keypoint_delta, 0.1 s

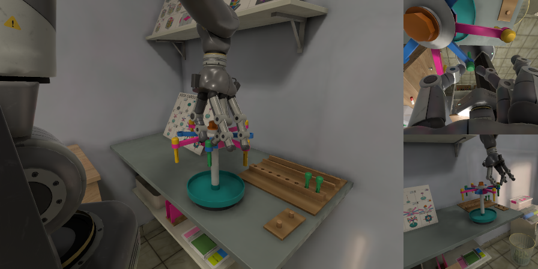R 12 185 518, -11 98 -18, 63 -7 -77, 23, tips 0 -24 175, 30 96 176, 0 22 178, -30 105 172. Base. Camera 444, -1 33 94, 100 4 0

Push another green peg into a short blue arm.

R512476506498502507514501497t500495500i500518490m500505500r500513490 B500500500
